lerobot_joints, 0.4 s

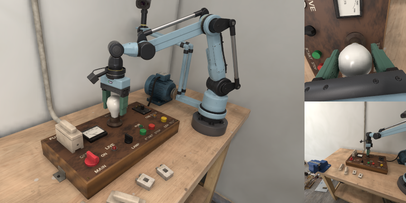R joints 34 24 113 0 90 139, 360 -240 1008, 0 0 -100, 12 -99 0, 68. Camera 784 238 1340, -73 -54 -42, -62 78 9
{"j1.pos": 33.7, "j2.pos": 23.9, "j3.pos": 112.7, "j4.pos": 0.0, "j5.pos": 89.9, "j6.pos": 139.3, "grip.pos": 72}

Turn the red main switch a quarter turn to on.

{"j1.pos": 33.7, "j2.pos": 23.1, "j3.pos": 110.6, "j4.pos": 0.0, "j5.pos": 89.9, "j6.pos": 136.7, "grip.pos": 81}
